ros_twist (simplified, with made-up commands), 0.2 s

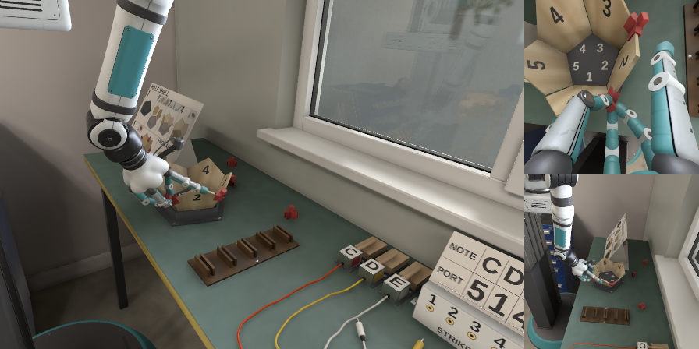R 318 -129 93, 51 19 -84, -67 -52 -53, 6, tips 0 -12 145, 95 -31 143, 6 10 146, -5 9 145, -89 -29 145. Base. Camera 50 -834 486, 58 71 -40, 79 -61 7

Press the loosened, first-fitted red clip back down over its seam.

twist: {linear: {x: 0.009, y: 0.003, z: -0.017}, angular: {x: 0.16, y: 0.06, z: 0.10}}
gripper: {position: 0.012}
thumb: {thumb_x: 0.000, thumb_y: 0.000, thumb_z: 0.000}
index: {index_x: 0.000, index_y: 0.000, index_z: 0.000}
middle: {middle_x: 0.002, middle_y: 0.005, middle_z: 0.006}
ring: {ring_x: 0.000, ring_y: 0.000, ring_z: 0.000}
little: {little_x: 0.000, little_y: 0.000, little_z: 0.000}
cmd_vel: {linear: {x: 0.000, y: 0.000}, angular: {z: 0.00}}
